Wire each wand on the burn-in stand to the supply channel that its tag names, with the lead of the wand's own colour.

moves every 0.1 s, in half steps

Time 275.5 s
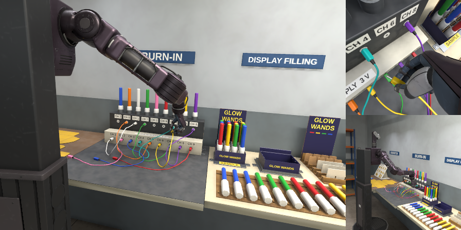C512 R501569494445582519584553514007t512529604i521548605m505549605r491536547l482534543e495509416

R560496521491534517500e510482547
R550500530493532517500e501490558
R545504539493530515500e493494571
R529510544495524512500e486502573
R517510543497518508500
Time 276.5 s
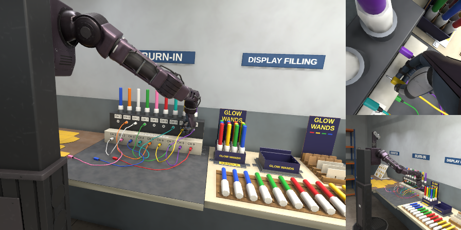C512 R515571507440574532573566484007t512529604i521548605m505549605r491536547l482534543e493507437

R498496500498502498500t503522491i497489496m499490495
R498496500496506498500m499490495
R498496502496504498500i497489495e503490510
R498496506t503522491e503488514
R501496510
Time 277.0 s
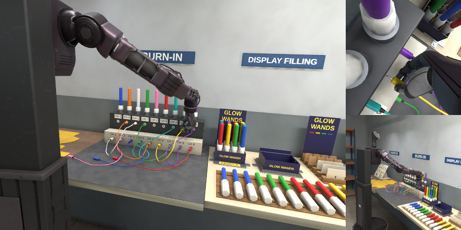C512 R516570508442575531574565481007t512529604i519548605m505549605r491536547l482535543e493506439

R501498514
R499500510
hold
hold
R498498506
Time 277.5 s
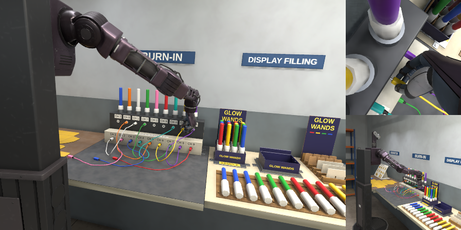C512 R516571509442575531573565481006t511529604i519548605m505549605r491536547l482535543e492505441

R501498512t504524489i498487495m500488494
R499498512t505525489
hold
hold
R498498500t505523491i499488496m499489495
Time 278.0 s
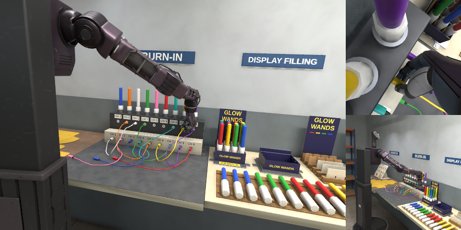C512 R516571510442575531573565481006t511529604i519548605m505549605r491536547l482535543e491505444

R498498498t502511497i500495498m500495498
R498500496t500499500i499500500m500501500
R496500494502500502500t499497500i499503500m500502500
R493502489504498502500t499496500i500504500m500504500
R493504483504498502500i500504500m500504500
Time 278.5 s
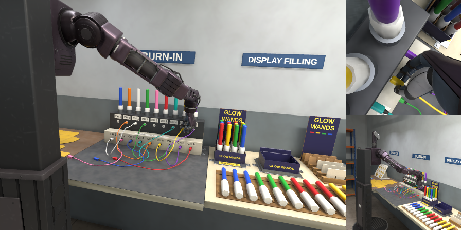C512 R515571509441574532573566483013t511526605i519552606m506552605r491536547l482535543e492506441

hold
R498500494502500500500t501499500i500502500m500502500r500500501l500500501
Rm500502500r500499504l501498504
Rt502506500i501494500m500495500r500498508l501497507
Rl501498506
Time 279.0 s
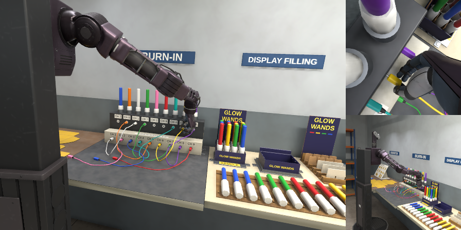C512 R515571508441573533573566484015t512525605i519553606m506553605r491534551l482533547e493506438

Ri500493499
R498498498t501500500i500497499m500495500
Rm500495500
Rm500494500
Rt501513496i499493498m499496497l500500499
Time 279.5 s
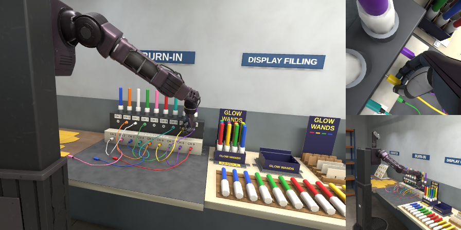C512 R515571508441573533573566483008t513526605i520548606m506545606r491534555l482533550e493506438

Rt503533484i497484493m498488491r500500498l500500498
Rt505540478i496481491m498484489l501500498
Rt505538478r500500497l501500498
Rt506541473i493479489m496482488l501500498
Rt507541473i495477488m497480488r500500498
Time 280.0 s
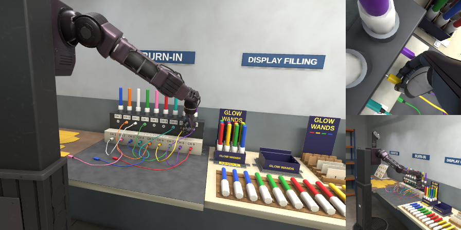C512 R515571508441573533573566483004t512530604i520548606m506546605r491534552l482533547e493506438

R498498502t507542472m498480487r500500498l500500498
R497494510t507542471i494476487m498479486r500500498
R497490516t508545468i494474486m498477485r500500498l500500498
R498490520t510546464i493472484m498476483r500501498
R498492524r500501498l500501498
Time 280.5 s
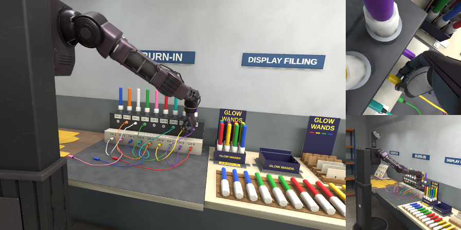C512 R515571509441574532573566483004t512531604i520548606m505546605r492534550l482533545e492506440

R496492530t510546464m498475483r500501498
R496492528
hold
hold
hold
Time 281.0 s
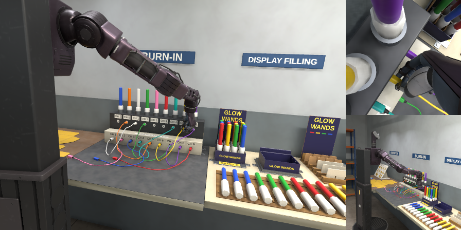C512 R515571510440574531573566482004t512531604i520549606m505546605r492534548l482534544e491506443

R497494510t509545465i493472484m498475483r500501499l500501500
R494498500t506535479i496480490m499483490r500500501l500500501
R494500500t502511496i498495497m500498497r500499505l501499504
R494498500t500494500i500505499m500508500l500499504
R493494488t500492500i501506499m500509500
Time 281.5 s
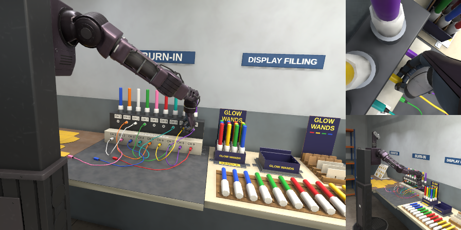C512 R515571510441574533573566484010t512530604i520553606m505551605r492534552l482533547e492506440

R496492472t500490500i501505499m500508500r500500502l500500501
R505484456t500494501m500504501r500500502l501500501
R510476447t500498501i500501500m500501500l501500501
R510476453i500499500m500499500r500500502l500500501
R505480465t500501500l500500501
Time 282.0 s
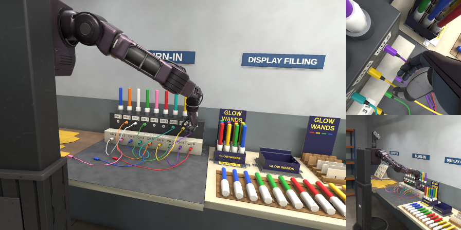C512 R517566498441573533573566484021t512522605i520556605m505556605r492534555l482533549e498502428

R501488484l500500501
hold
R498500500l500500501
hold
hold
hold
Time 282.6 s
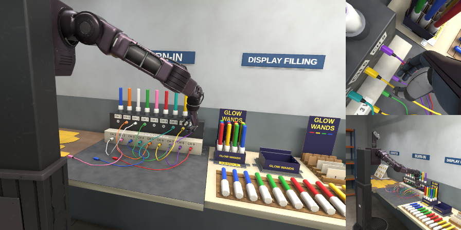C512 R517565497440573533573566484019t512523604i520555605m505555605r492534555l482533550e499501425

R498498498
R498498496
hold
hold
hold
R498494500e502490502
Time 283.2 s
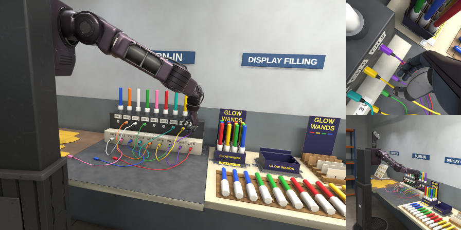C512 R517565497440573533573566484019t512523604i520555605m505555605r492534555l482533550e499500425

R498484500e502480502
R498470500e500470502
R498456498e500460500
R498446498e502452500
R496444498e502452500
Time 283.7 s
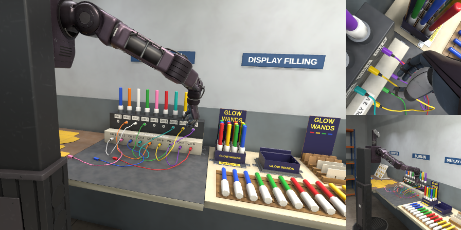C512 R517558497441573533573566484019t512523604i520555605m505555605r492534555l482533550e500491425

R498448500e500454502
R498454500e500454502
R498458500e500458502
R498460500e498460502
R498458500e498460502
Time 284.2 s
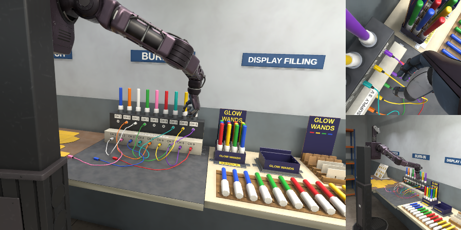C512 R517544497440573533573566484019t512523604i520555605m505555605r492534555l482533550e500479425

R498458498e498460502
R498468498e496466504
hold
R496496500
hold
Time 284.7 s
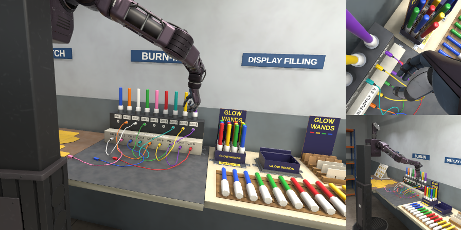C512 R517538497440573533573566484019t512523604i520555605m505555605r492534555l482533550e500472425

hold
hold
R484504497500496498500
R465514495500492494500
R441528489501488486500
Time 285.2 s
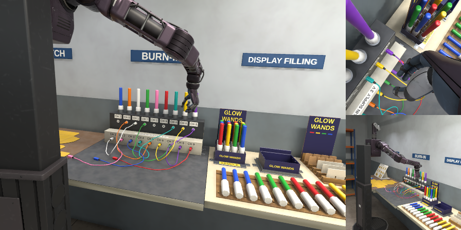C512 R514539496441575531575565486019t512523604i520555605m505555605r492534555l482533550e500473424

R423538484501484482500
R406544479500480480500
R404546479500480480500
R400550480500478480500
R400550482500478480500
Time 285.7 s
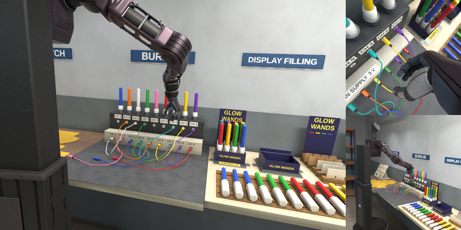C512 R491552491451584522586550500019t512523604i520555605m505555605r492534555l482533550e497479418

R400548482500478480500
R400548480500478480500
R398546480502476480500
R400542480503474482500
R398542480503470484500e454544500
